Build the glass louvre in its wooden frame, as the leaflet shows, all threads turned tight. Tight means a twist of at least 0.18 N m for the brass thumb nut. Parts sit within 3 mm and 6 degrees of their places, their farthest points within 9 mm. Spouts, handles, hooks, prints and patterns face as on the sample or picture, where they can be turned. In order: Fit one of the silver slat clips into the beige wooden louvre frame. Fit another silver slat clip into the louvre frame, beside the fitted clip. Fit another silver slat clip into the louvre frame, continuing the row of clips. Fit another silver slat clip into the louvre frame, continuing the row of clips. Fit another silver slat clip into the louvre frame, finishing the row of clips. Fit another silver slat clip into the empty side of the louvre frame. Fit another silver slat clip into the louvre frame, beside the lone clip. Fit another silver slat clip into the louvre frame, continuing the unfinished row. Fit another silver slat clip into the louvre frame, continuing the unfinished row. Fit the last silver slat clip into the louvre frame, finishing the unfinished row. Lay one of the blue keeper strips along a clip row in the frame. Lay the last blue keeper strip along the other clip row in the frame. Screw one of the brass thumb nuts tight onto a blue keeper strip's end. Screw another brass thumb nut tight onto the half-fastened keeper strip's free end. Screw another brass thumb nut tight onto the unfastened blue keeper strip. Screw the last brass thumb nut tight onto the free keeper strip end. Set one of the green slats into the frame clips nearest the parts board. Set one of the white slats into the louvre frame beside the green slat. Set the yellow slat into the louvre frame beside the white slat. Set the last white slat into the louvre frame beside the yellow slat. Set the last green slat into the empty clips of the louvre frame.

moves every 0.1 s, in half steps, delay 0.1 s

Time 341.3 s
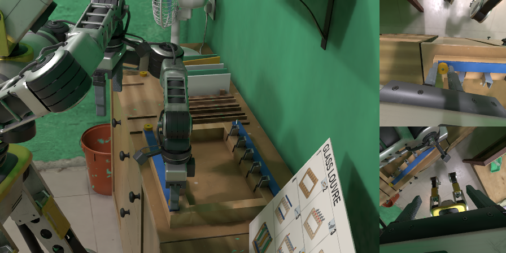C530 R467656544500600500483500402110e456609473 L505720539500600499506501600024e495658610

L500502500503606501500
L500502500503524501500
L500502500503434501510
L500502500503386501509
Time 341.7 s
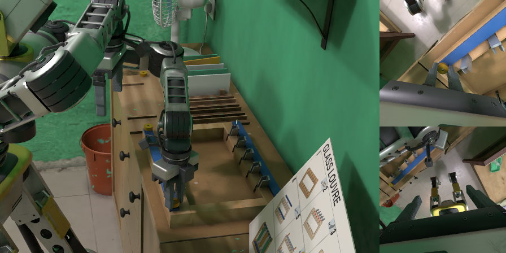C530 R467656544500600500483500402110e456609473 L505720539500600499562501578024e495658610

L500500500503376501500
L500498500500376500500
L500500500500378500500
L500500500500378500500
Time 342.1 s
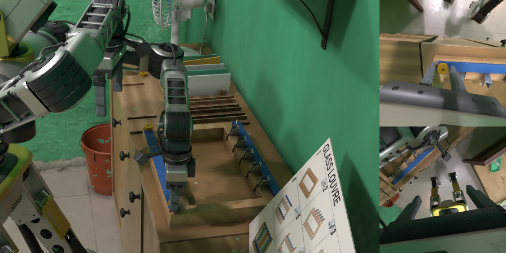C530 R467656544500600500483500402110e456609473 L505720539500600500482500598033e495659610

L500500500502378499500
L500500500500378500500
L500500500500378500500
L501500502500378500500
